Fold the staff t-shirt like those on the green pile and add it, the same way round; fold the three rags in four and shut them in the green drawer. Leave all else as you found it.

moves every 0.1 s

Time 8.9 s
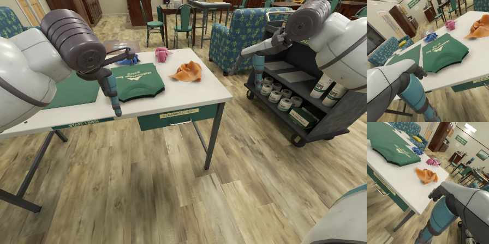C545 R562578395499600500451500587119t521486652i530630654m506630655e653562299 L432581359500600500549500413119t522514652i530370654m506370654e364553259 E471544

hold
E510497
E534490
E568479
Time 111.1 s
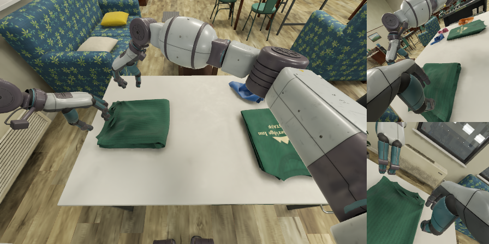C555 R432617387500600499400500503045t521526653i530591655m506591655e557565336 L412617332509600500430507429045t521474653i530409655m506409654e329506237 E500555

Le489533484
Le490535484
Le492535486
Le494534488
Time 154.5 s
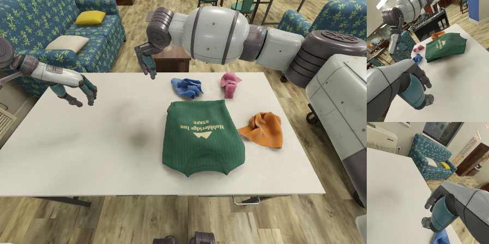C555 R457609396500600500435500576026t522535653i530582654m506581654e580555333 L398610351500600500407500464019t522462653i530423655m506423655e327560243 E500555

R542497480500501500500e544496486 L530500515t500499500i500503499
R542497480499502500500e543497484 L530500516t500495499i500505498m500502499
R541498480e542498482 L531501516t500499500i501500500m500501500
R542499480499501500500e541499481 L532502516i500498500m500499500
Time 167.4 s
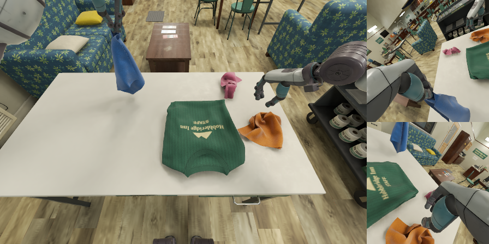C555 R579612358500600500449500586026t522535653i530582654m506581654e665545246 L430565404494599508420500440000t521450654i530438655m506438655e362565304 E500555

L474528500497503497500
L474529499498503497500
L474529498499503497500
L474529497499503497500
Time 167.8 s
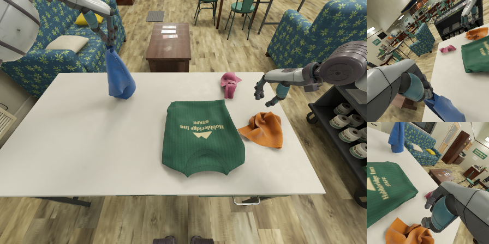C555 R579612358500600500449500586026t522535653i530582654m506581654e665545246 L419577403499600506417502444000t521450654i530438655m506438656e357571297 E500555

L474529496499503496500
L475529495499503496500
L475529495499503497500
L475529494498503497500
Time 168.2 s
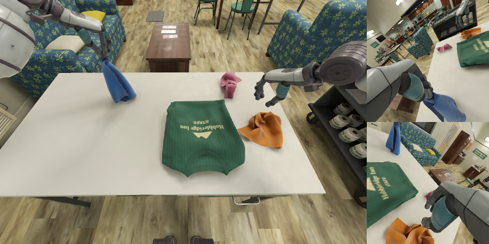C555 R579612358500600500449500586026t522535653i530582654m506581654e665545247 L408590401504600505415506448000t521450654i530438655m506438656e353577289 E500555

L475529493498503496500e491507483
L474529493499503496500
L474528492499503497500
L475529492499503497500
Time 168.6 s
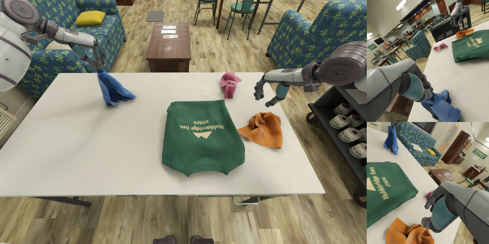C555 R579612358500600500449500586026t522535653i530582654m506581654e665545247 L398603397510599502413510452000t521450654i530438655m506438656e350580283 E500555

L474527493499503496500
L474527492499503496500
L474527492499503497500
L473527493499503496500
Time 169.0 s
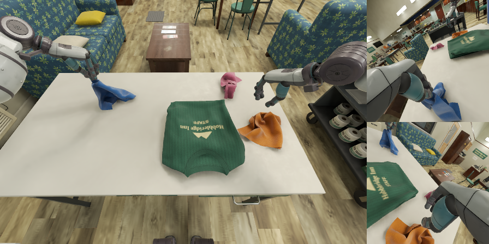C555 R579612358500600500449500586026t522535653i530582654m506581654e665545247 L387614394516599501412515456000t521450654i530438655m506438656e348584277 E500555

L472527493499503495500
L472527493500502494500
L472527492500502494500
L472527491500502494500
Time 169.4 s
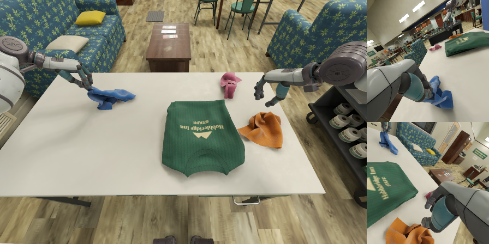C555 R579612358500600500449500586026t522535653i530582654m506581654e665545247 L375626391525597500412523459000t521450654i530439655m506438656e348588275 E500555

L472526492501502494500e502505499
L471525492501503493500e503504502
L470524492501503493500e505504506
L470524491500502493500e507503509
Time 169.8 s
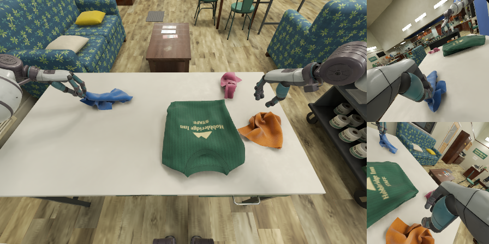C555 R579612358500600500449500586026t522535653i530582654m506581654e665545247 L363636387536593501414534463000t521450654i530439655m506438656e350590275 E500555

L469521491500502494500
L467520490500502494500
L467518490500501495500
L470513492500501497500
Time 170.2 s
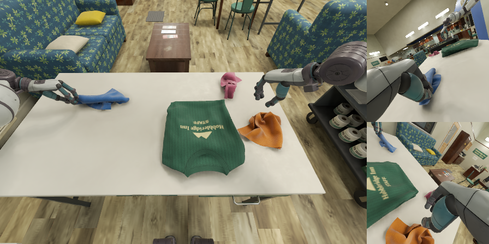C555 R579612358500600500449500586026t522535653i530582654m506581654e665545247 L349644382545589501417542464000t521450654i530439654m506438656e354589282 E500555

L472511492500501498500
L476509494499500498500
L483505495499500499500e522466544
L493500497e516473531
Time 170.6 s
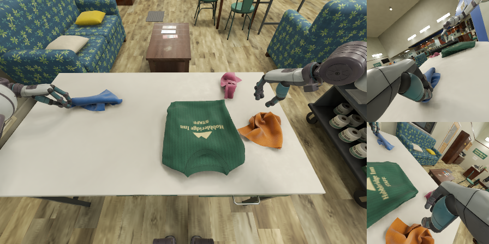C555 R579612358500600500449500586026t522535653i530582654m506581654e665545247 L341647380549587501419546465000t521450654i530439654m506438656e362579297 E500555

Le507488513
hold
hold
hold
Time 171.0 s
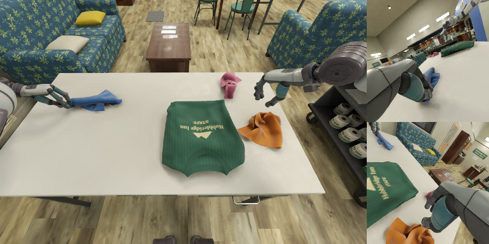C555 R579612358500600500449500586026t522535653i530582654m506581654e665545247 L340647380548588500418545465000t521450654i530439654m506438656e363576301 E500555

hold
hold
Lt502486495i499507497m500504497
Lt501498498i500496501m500494499
Lt501509499i500485501m500486500
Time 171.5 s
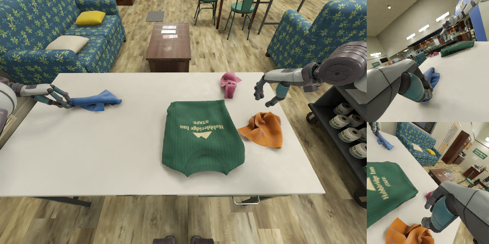C555 R579612358500600500449500586026t522535653i530582654m506581654e665545247 L340647380548588500418545465000t520451654i530438654m505437655e363576301 E500555

Lt501516499i500480501m500481500
Lt501514500m500484500
Lt500511500i500487499
Lt500504500i500495499m500496500
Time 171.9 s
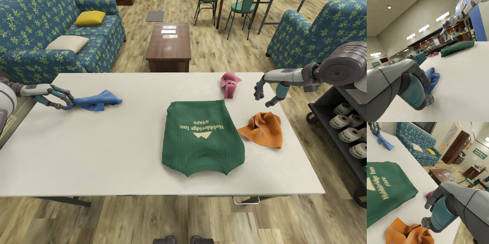C555 R579612358500600500449500586026t522535653i530582654m506581654e665545247 L340647380548588500418545465027t521465653i530419655m506418655e363576301 E500555

Lt500502500
hold
hold
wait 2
L500495500e486516478
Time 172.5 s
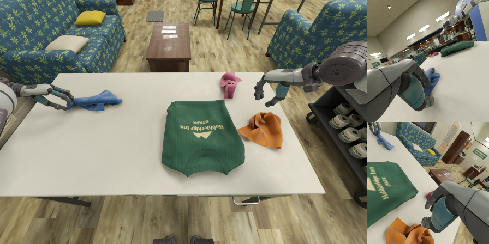C555 R579612358500600500449500586026t522535653i530582654m506581654e665545247 L340647380548588500418545465030t521467653i530417654m506417655e363576301 E500555

L501489498e476526461
L500485495e478521463
L504479496500499500500e479514465
L509473496500498501500e477511461
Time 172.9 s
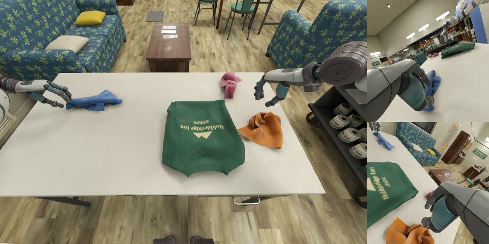C555 R579612358500600500449500586026t522535653i530582654m506581654e665544247 L342639378546589500417543464030t521467653i530417654m506417655e354585286 E500555

L514471496499496504500
L517473497498494508500
L521478498498492510500e479503459
L524479499498491511500e481499463
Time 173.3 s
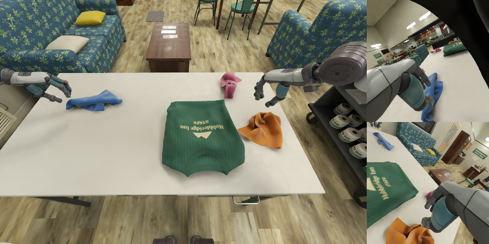C555 R579612358500600500449500586026t522535653i530582654m506581654e665545247 L349629378534594500416530455030t521467653i530417654m506417655e344587268 E500555

L527482499498491512500
L529485499498491513500
L530489499498490512500t500502500i500498500m500498500
L530493499498488509500
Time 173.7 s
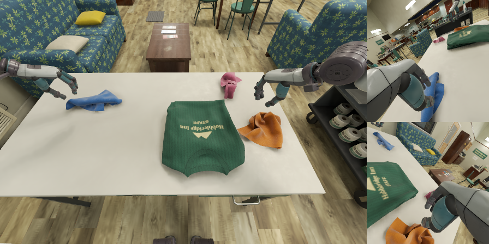C555 R579612358500600500449500586026t522535653i530582654m506581654e665545247 L360623377515599500419512442032t521468653i530416654m506416655e337583256 E500555

L531497498498486506500
R500500500 L532498497499485505500
L533498496500485505500
L534498496500485504500
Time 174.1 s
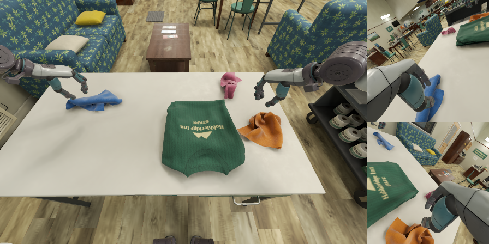C555 R579612358500600500449500586026t522535653i530582654m506581654e665545247 L374622376506600500433504426034t521469653i530415654m506415655e334579249 E500555

L535499495500485504500
L533499496500486504500
L528499496500489503500e498495499
L521500497500492502500
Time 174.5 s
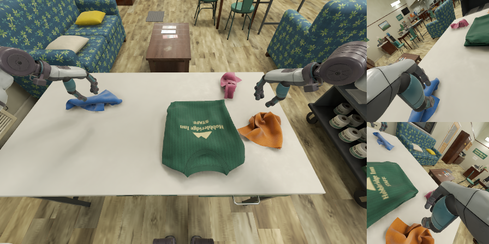C555 R579612358500600500449500586026t522535653i530582654m506581654e665545247 L386622374501600500448501415034t521469653i530415654m506415655e332576247 E500555

L513499498500495501500
L506500499
hold
hold
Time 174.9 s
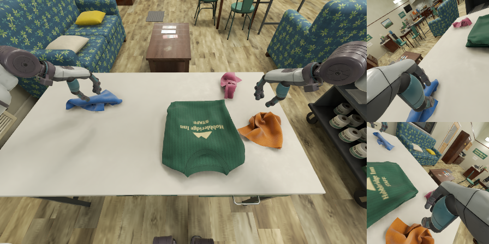C555 R579612358500600500449500586026t522535653i530582654m506581654e665545247 L389622374500600500450500413034t521469653i530415654m506415655e332576248 E500555

hold
hold
B495498500
B484493500
B470487501
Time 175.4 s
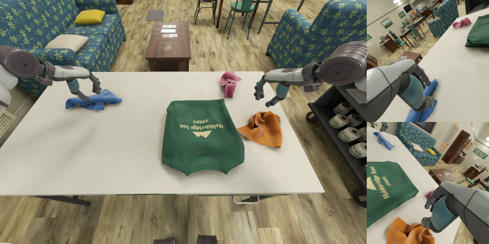C555 R579612357500600499449501586026t522535653i530582654m506581654e666544245 L389623373500600500450500413034t521469653i530415654m506415655e333576246 E500555

B459481502
B450477502
B445475502
B445476502
